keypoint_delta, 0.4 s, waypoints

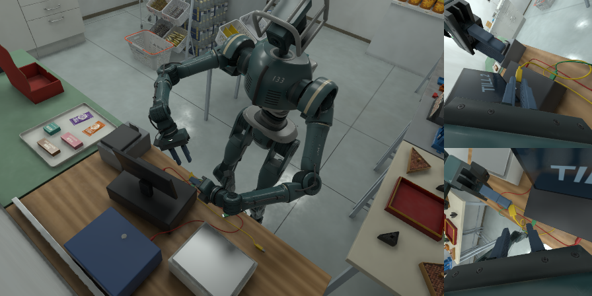R -63 848 698, 44 84 -32, -89 46 -2, 34. L -19 887 630, -65 37 66, 51 86 1, 11. Base. Camera 1080, 7 74 67, 99 -10 0

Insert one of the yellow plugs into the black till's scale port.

R510512461505498505506501506 L500500500494490501505508501 B500500500
